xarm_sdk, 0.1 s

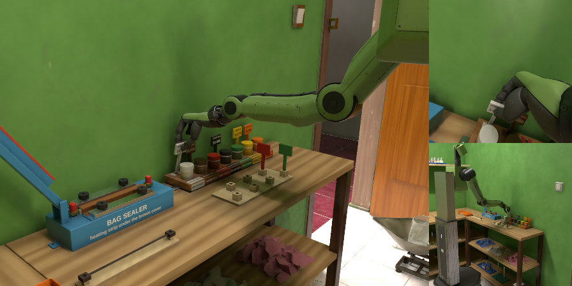R 703 -72 926, 38 22 -90, 92 -14 35, 4, tips 15 36 124, 23 54 126, 6 55 125, -10 43 56. Base. Camera -103 839 1320, 57 -76 -30, -80 -60 1
arm.set_servo_cartesian([703.3, -71.9, 925.6, 158.5, -14.9, 87.1])
arm.set_gripper_position(31)
arm.move_thumb(14.7, 35.6, 124.2)
arm.move_index(23.5, 53.8, 125.8)
arm.move_middle(6.5, 54.6, 125.2)
arm.move_ring(-9.9, 43.3, 55.6)
base.move(0.0, 0.0, 0.0)

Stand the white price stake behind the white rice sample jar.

arm.set_servo_cartesian([704.6, -72.2, 921.6, 158.5, -14.9, 87.1])
arm.set_gripper_position(0)
arm.move_thumb(15.8, 46.6, 121.0)
arm.move_index(22.3, 48.5, 123.8)
arm.move_middle(6.0, 49.4, 122.9)
arm.move_ring(-9.9, 43.4, 55.5)
